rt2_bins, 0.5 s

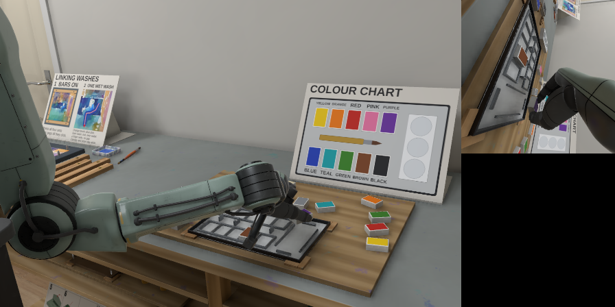R 441 -398 891, 51 -60 -62, 77 63 2, 13, tips 19 34 149, 20 78 150, 8 54 76, -13 51 68. Camera -428 -471 1348, 91 23 -33, 21 -97 -8

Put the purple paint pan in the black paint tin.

0 150 154 127 127 127 202 255 128 128 128 128 128 128 128 128 128 128 128 128
